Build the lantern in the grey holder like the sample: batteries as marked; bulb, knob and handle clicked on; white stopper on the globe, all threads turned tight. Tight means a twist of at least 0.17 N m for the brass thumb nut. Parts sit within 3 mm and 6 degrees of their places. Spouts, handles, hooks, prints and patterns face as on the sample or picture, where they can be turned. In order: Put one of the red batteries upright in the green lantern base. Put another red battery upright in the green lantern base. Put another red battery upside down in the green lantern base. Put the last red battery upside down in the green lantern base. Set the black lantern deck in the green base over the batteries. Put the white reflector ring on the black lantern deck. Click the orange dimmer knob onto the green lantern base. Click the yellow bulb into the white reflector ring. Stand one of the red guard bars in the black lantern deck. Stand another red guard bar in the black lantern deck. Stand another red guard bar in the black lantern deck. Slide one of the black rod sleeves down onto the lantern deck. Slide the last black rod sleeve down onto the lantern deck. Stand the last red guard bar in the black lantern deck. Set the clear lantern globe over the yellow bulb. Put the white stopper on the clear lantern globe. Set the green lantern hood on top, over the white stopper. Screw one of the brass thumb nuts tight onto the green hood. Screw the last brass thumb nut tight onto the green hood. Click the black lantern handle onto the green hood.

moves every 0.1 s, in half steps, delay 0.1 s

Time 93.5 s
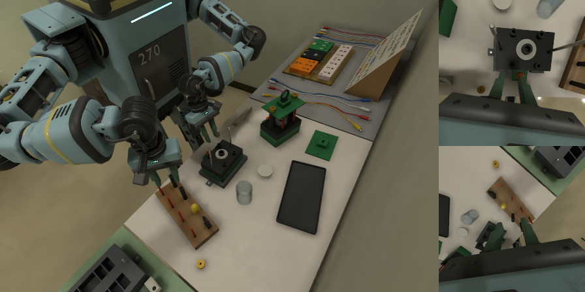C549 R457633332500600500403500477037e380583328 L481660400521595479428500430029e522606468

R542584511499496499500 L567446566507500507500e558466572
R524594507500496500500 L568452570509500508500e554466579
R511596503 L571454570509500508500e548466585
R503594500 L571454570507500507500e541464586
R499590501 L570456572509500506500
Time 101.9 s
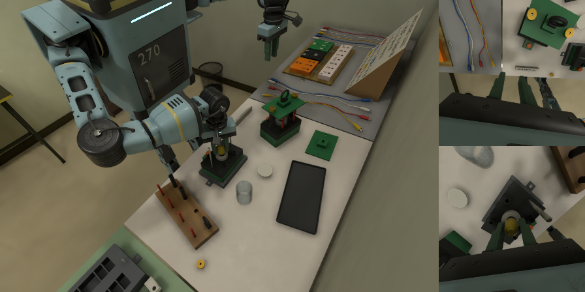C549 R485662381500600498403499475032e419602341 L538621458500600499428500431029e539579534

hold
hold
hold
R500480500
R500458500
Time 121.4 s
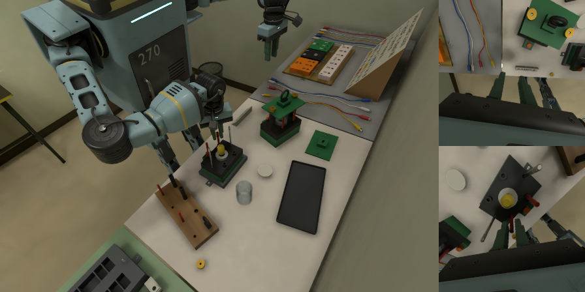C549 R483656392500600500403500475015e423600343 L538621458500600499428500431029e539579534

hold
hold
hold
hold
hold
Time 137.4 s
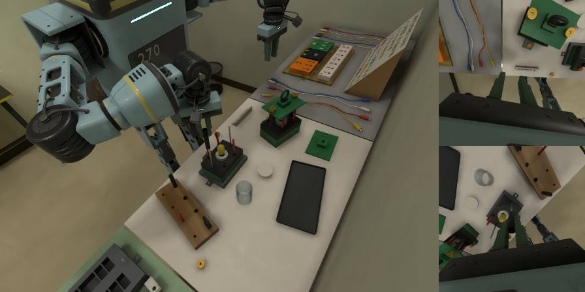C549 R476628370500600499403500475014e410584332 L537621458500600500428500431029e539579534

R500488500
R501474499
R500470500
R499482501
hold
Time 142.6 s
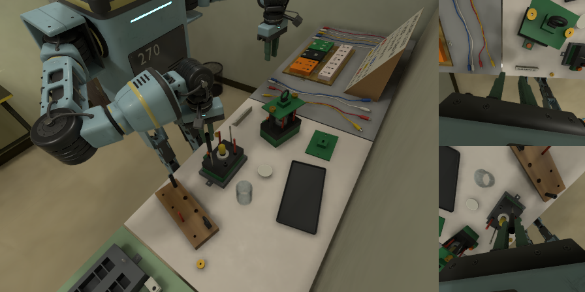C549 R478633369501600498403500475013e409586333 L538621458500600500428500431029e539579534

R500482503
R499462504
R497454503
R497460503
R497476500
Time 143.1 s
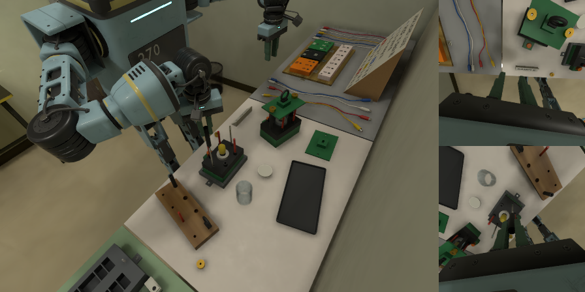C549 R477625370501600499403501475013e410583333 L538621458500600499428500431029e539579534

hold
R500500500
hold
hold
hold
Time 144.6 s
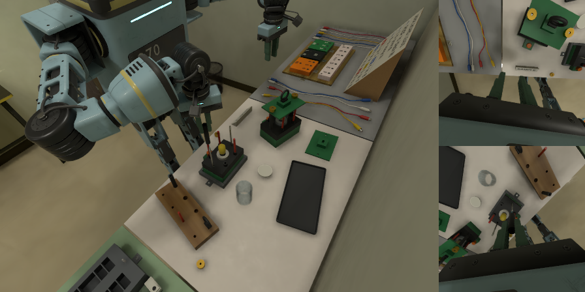C549 R477625370502600498403501475013e410583333 L538621458500600500428500431029e539579534

R501528501493500499500
R500520500
R500516500
R500514500
R500508500
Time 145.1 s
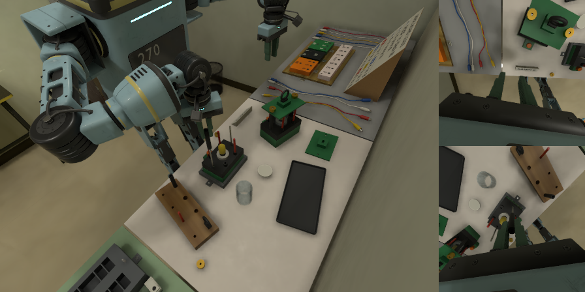C549 R477630370502600495403501475013e410585333 L538621458500600500428500431029e539579534

hold
hold
R500520500
R500542500
R499556499
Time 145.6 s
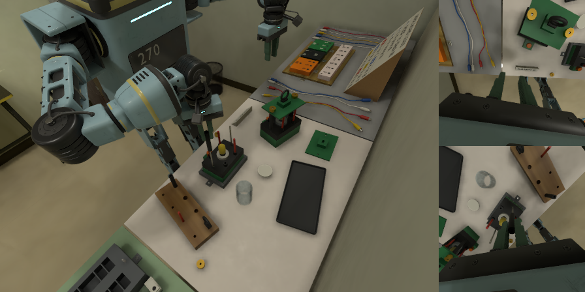C549 R477633370502600495403501475013e410586333 L537620458500600499428500431029e539579534

R499580499499500501500
R504502496500500500500 L504502496
R506472494
hold
hold
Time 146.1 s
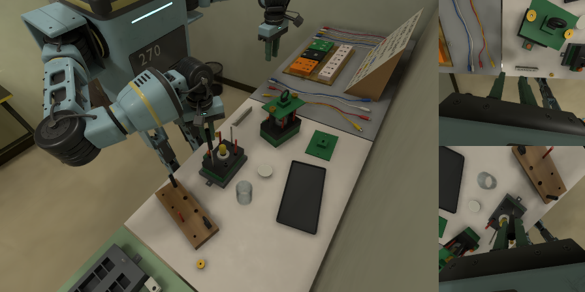C549 R478633369502600495403501474013e410587333 L538620458500600500428500431029e539579534

hold
hold
hold
hold
hold
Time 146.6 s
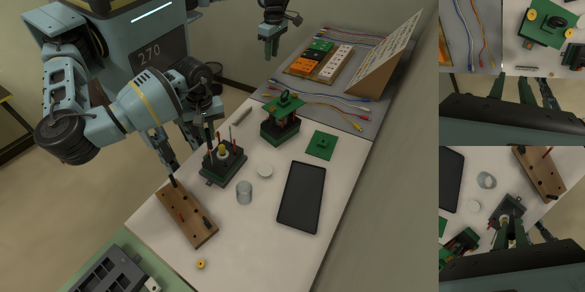C549 R478633369503600494403501474013e410587333 L538621458500600500428500431029e539579534

hold
hold
hold
hold
hold
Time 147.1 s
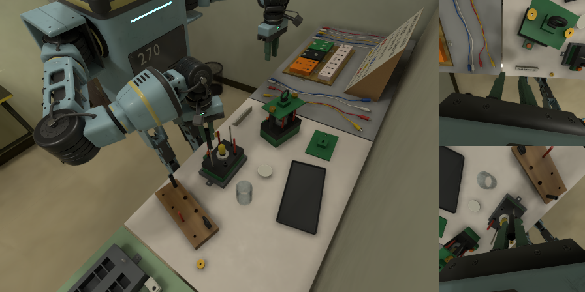C549 R478633369503600494403501474013e410587333 L538621458500600500428500431029e539579534

hold
hold
hold
hold
hold
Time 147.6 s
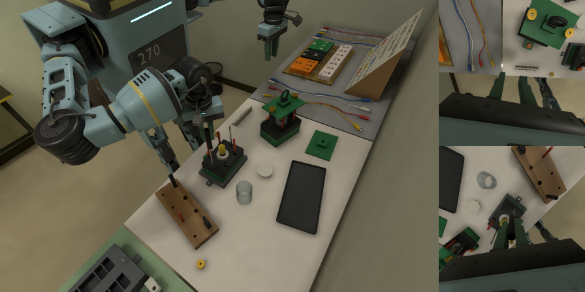C549 R478633369503600494403501474013e410587333 L538621458500600500428500431029e539579534

hold
hold
hold
hold
hold
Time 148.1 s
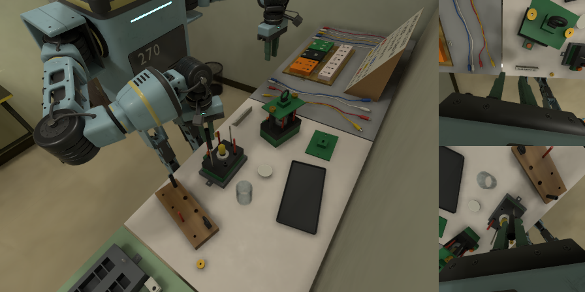C549 R478633369503600494403501474013e410587333 L538621458500600500428500431029e539579534

R500482500
R497462500
R497454500
R497460500e500474500
R500476500
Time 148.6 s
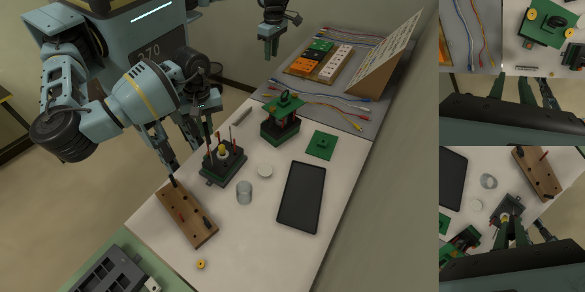C549 R477625370503600494403502474013e410583333 L538621458500600500428500431029e539579534

hold
hold
R500500500
hold
hold
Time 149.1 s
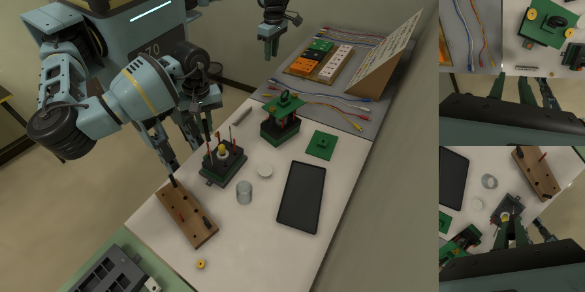C549 R478624369503600494403501474013e410582333 L538621458500600500428500431029e538578534

R497518500501500501500
R496538501503500503500
R496546501504500501500
R497540500
R497530500501500501500
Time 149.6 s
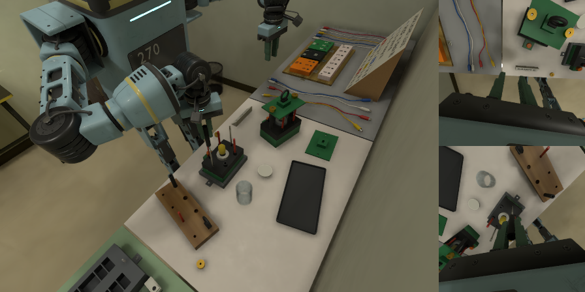C549 R477632370502600496403501474013e409587333 L538621458500600500428500431029e538578534

R497520500
R500512500
hold
hold
hold
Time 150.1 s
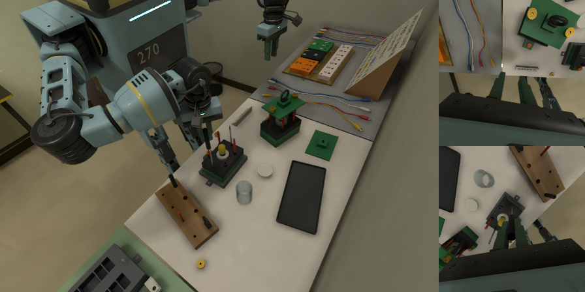C549 R477633370502600496403501475013e409587333 L537621458500600500428500431029e538578534

R500500500
R500486500
R500474500
R500468500
R499482501
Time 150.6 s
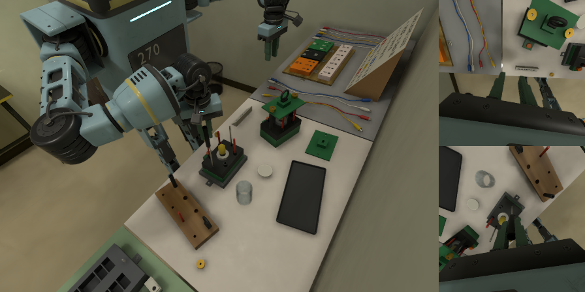C549 R477629370501600497403500474013e409585333 L538620458500600499428500431029e538578534

hold
hold
hold
R503510500
R503520500
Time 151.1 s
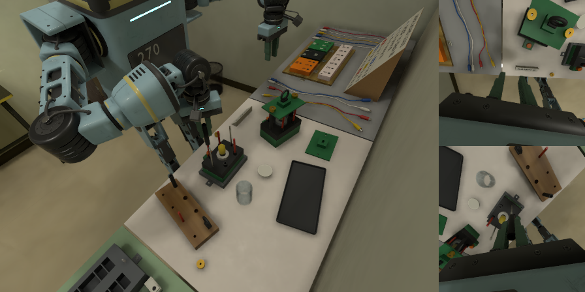C549 R477629370501600496403500474013e410585333 L538620458500600500428500431029e538578534

R503526500
R503524500
R500518500
R500514500
R500510500
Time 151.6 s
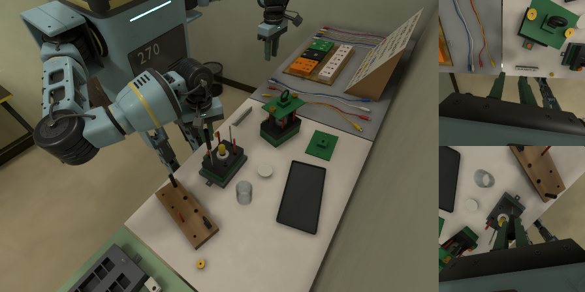C549 R477634370501600496403500474013e409588334 L538621458500600500428500431029e538578534

hold
R500500500
hold
R500502500
R500520500
R500540500
R500556500e496520501
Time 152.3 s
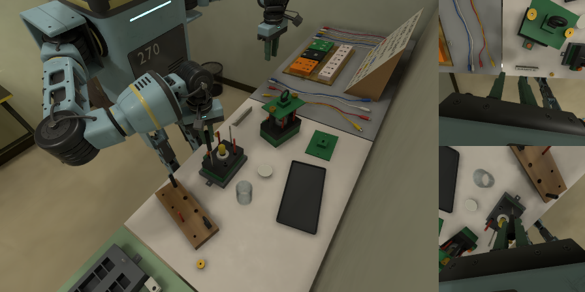C549 R477638370501600497403500474013e409590334 L538621458500600500428500431029e538578534

R499562501e494522503
R497564500e494526506
R500562500e496526507
R500552500
R499538501
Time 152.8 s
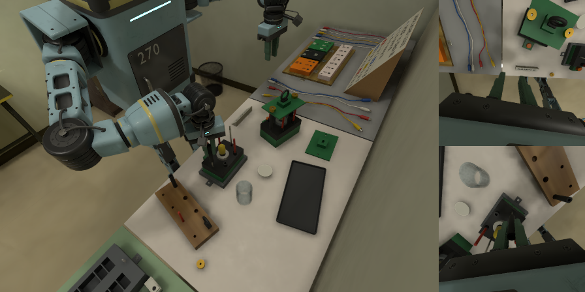C549 R477654370501600497403500475013e408597335 L538620458500600500428500431029e538578534

R500524500
R500518500
R500510500
hold
hold
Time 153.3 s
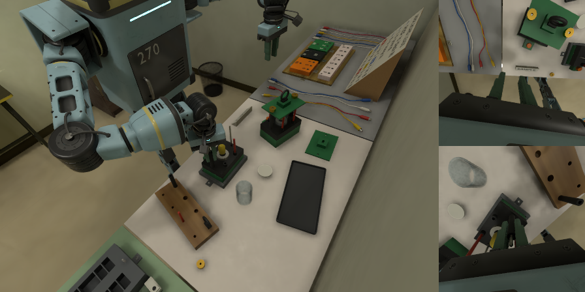C549 R477659370501600496403500475013e408599336 L538620458500600500428500431029e538578534

R500504500500500500510
R500504500500500500509
hold
hold
hold
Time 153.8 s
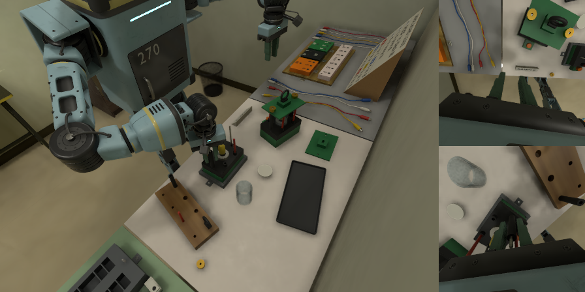C549 R477659370501600496403500475022e408599336 L538620458500600500428500431029e538578534

hold
R500482500
R500462500
R501446499
R497442500
R489436497
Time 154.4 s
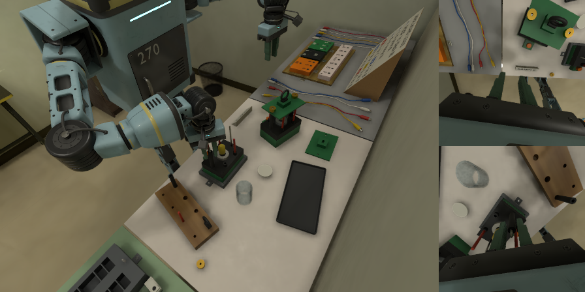C549 R477651370502600496403501474022e408595335 L538621458500600500428500431029e538578534

R475434492500500500503
R448450482503500500500
R422474473e419476476
R407500469
R407516469501502501503
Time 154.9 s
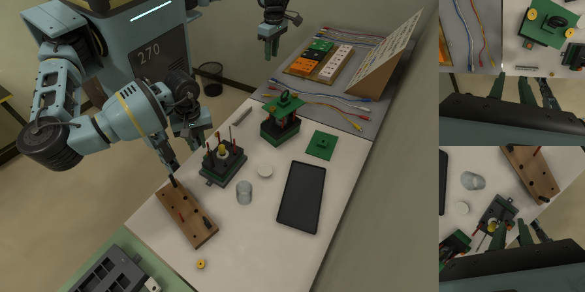C549 R464639365502600497403501474025e392588330 L538621458500600500428500431029e538578534

R412538472
R424554475503500500500
R439572482
R459580487501500501500
R480572494
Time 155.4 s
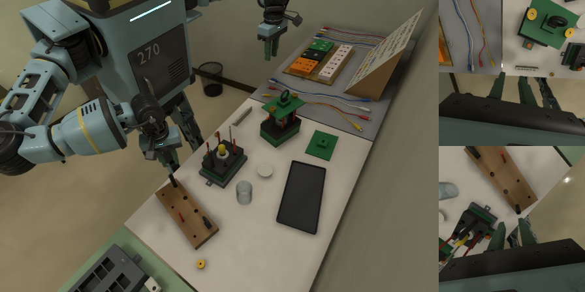C549 R444652359502600500403501475028e371591331 L538621458500600499428500431029e538578534

R494552497
R499526499
R499508501
R500500500
hold
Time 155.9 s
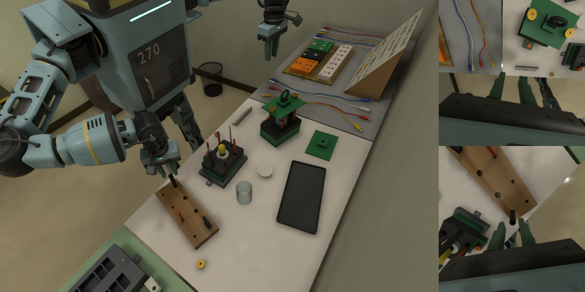C549 R442662358501600500403501475028e370594331 L538620458500600499428500431029e538578534

R500502500
R499516501501500501500
R497532503
R499538501e506508500
R499534501
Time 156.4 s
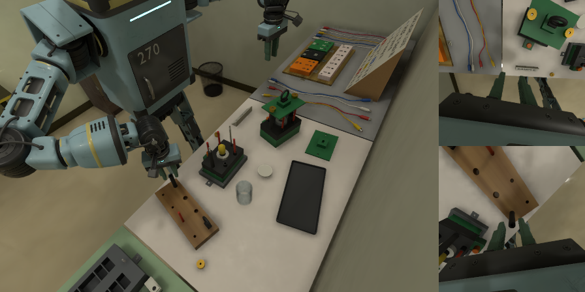C549 R442667359500600500403500475028e371595331 L538621458500600500428500431029e539578534

R500520500
hold
hold
R500500500500500500494
hold
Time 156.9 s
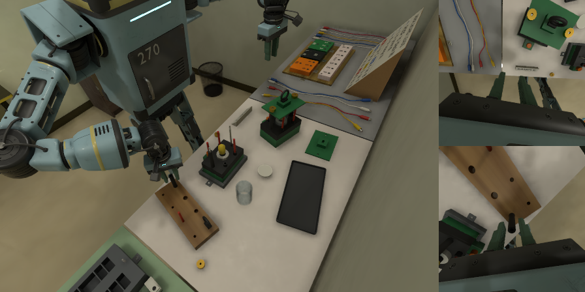C549 R442670359500600500403501475022e372596332 L538620458500600499428500431029e539578534

R500500500500500500494
hold
R500500500500500500494
hold
R500500500500500500495
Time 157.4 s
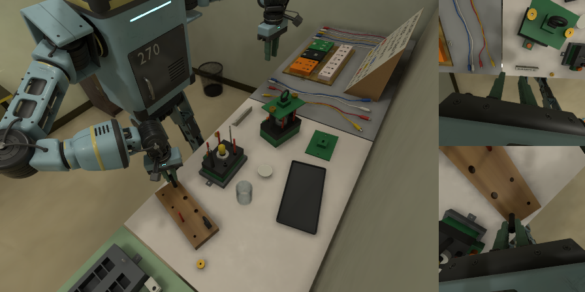C549 R442670359500600500403501475014e372596332 L538621458500600500428500431029e539578534

hold
R500500500500500500495
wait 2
R500478500
R503454500
R510434504
R520424511
R540420525
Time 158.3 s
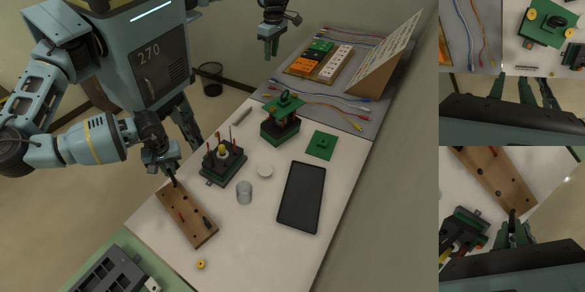C549 R444657360501600500403501475014e372592330 L538620458500600500428500431029e539578534

R558422538
R571428545e590488497
R577436548e600486501
R581442549
R581448552
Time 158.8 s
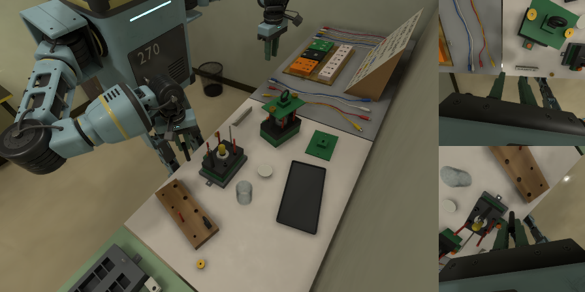C549 R462638371500600500403500475014e397589330 L538621458500600500428500431029e539579534

R582444551
R581446552
R581446552
R581448552500500497500
R578456549
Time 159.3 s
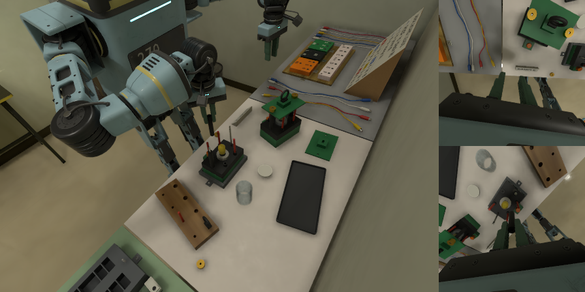C549 R484624385500600500403500475014e423584339 L538621458500600500428500431029e539578534

R571468545499500499500e571460542
R548494531e544460527
R524516515e518484513
R507520504
hold
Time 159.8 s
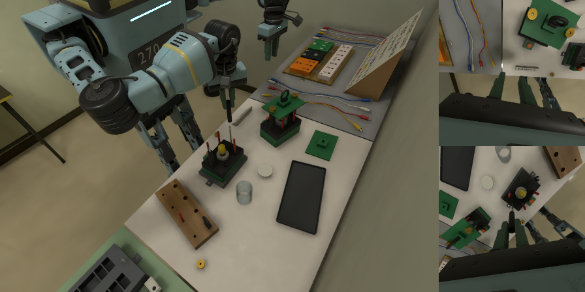C549 R495622393501600499403501475014e434578346 L538621458500600500428500431029e539578534

hold
hold
R499516501
R496530501501500501500
R496532501
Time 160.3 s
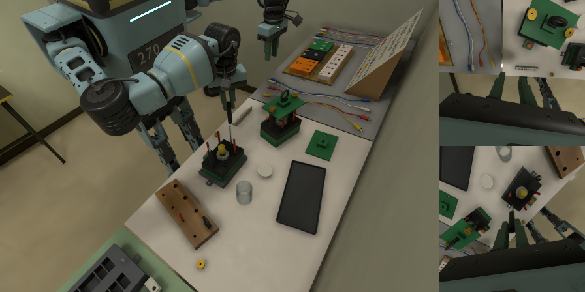C549 R494626393501600499403500475014e434580346 L538621458500600500428500431029e538578534

R497524500
R499518501
R500514500
R500508500
hold
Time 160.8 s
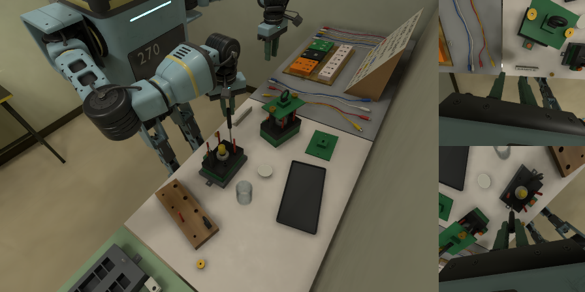C549 R494630393500600499403500475014e433583346 L538621458500600500428500431029e538578534

hold
R500520500
R500542500
R500558500
R500560500
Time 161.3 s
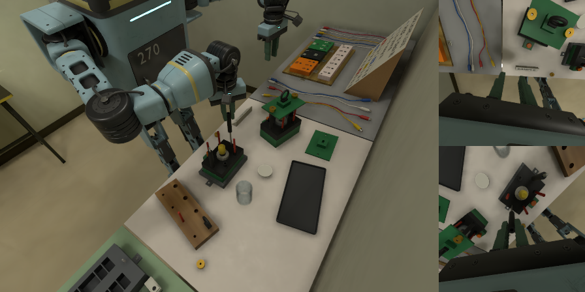C549 R494638393500600499403500475014e433587346 L538621458500600500428500431029e538578534

R499564501e496526504
R499562501
R500550500
R500536500
R500524500
